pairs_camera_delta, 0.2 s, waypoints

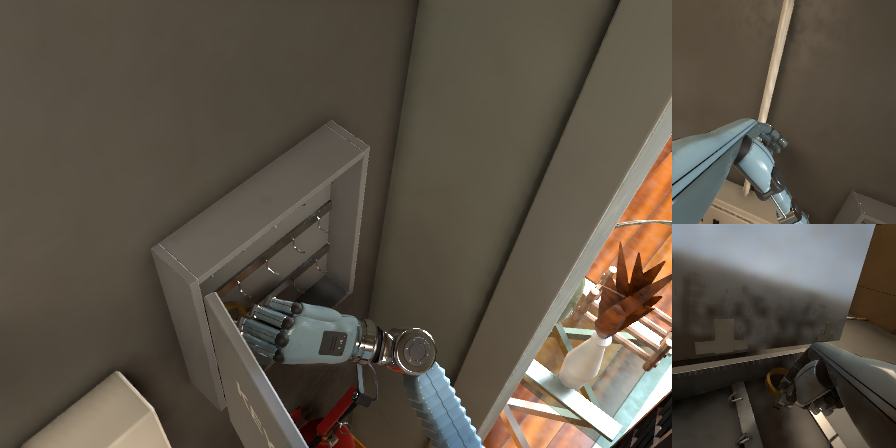R -134 143 947, -80 -23 55, -54 -8 -84, 0, tips 17 76 127, 19 92 126, 7 71 69, -10 65 58, -22 63 51. L -232 177 452, 26 -23 94, 94 30 -19, 108, tips 16 -23 126, 25 -155 127, 7 -155 127, -11 -156 122, -28 -156 103. Camera 2243, 4 -61 -79

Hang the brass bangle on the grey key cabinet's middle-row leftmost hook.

R: position x=+0 y=+0 z=+0 thumb thumb_x=+0 thumb_y=-2 thumb_z=-1 index index_x=+0 index_y=+2 index_z=+0 middle middle_x=+0 middle_y=-1 middle_z=-1 ring ring_x=+0 ring_y=+0 ring_z=+0 little little_x=+0 little_y=+0 little_z=+0 | L: position x=+0 y=+0 z=+0
